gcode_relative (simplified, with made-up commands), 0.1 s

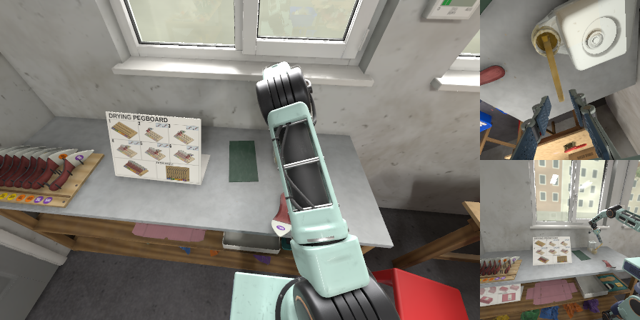R 644 -57 191, -11 -48 -87, 97 -25 1, 40. Base. Head 6 49. Camera -2 143 762, 66 7 -75, 10 -99 0

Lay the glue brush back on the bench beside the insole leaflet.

G91 G1 X0.4 Y2.3 Z4.1
